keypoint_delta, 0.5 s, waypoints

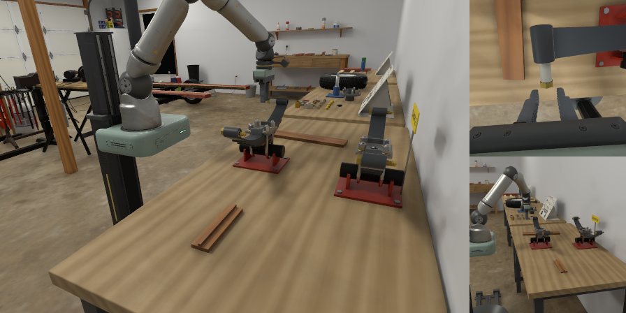R 117 226 1213, 0 100 0, -44 0 -90, 29. Base. Camera 1216, -1 37 93, 100 3 0

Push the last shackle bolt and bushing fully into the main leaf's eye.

R504500498487500474513500526 B500501500
